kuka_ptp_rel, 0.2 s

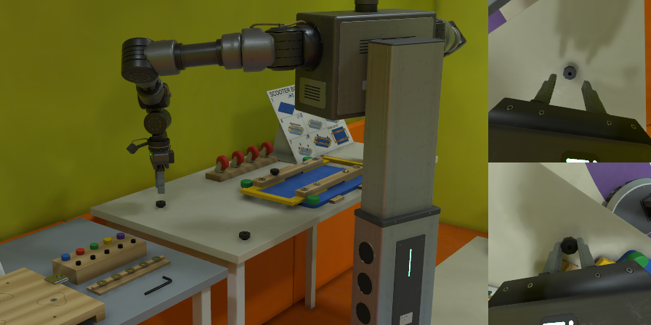R joints 84 59 -123 103 -53 -11 -111, 415 -441 50, 0 0 -100, -88 47 0, 29. L joints 85 57 -120 97 -57 -6 20, 452 453 67, 0 0 -100, 95 -30 0, 50. Torso joints 853. Base. Camera -1431 1272 727, 83 -49 -28, -51 -86 0

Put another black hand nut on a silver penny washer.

R: PTP_REL {A1 3.76, A2 -2.01, A3 -1.56, A4 6.86, A5 -2.31, A6 -1.71, A7 -8.77}
R: GRIP(23.0)
L: PTP_REL {A1 -0.26, A2 -0.22, A3 -0.03, A4 -0.41, A5 0.23, A6 0.07, A7 -0.14}
SET_torso({t1 1.7})
